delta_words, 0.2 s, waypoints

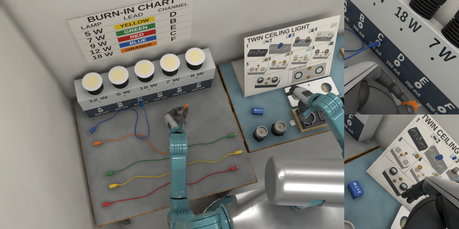R 488 1292 531, 2 100 -7, -27 8 96, 96, tips 15 -12 123, 21 106 124, 4 106 125. L 37 1347 538, 58 39 72, 81 -41 -43, 0, tips 17 -36 124, 16 -58 126, 7 -45 63. Base. Camera 1445, -1 93 36, 100 1 0

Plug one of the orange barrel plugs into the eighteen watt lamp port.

R right 0 L left 28 up 11 near 5 tipnear 2 ccw 8 tipright 4 open 1t501488496i502512496m500500500 B500500500
